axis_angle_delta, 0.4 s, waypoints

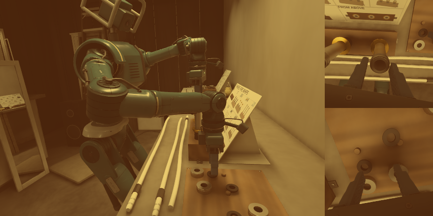R 443 -314 64, 0 1 -100, 1 -100 -1, 54. L 407 -101 239, 1 1 -100, -19 -98 -1, 40. Base. Camera 394 -874 388, -18 96 -23, 98 16 -7

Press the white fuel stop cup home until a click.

right position: 0.0 0.0 0.0
left position: 0.0 0.0 0.2; rotation: -0.95 -0.06 -0.31 0.8; gripper: 4.8
base: -0.1 0.0 0.0
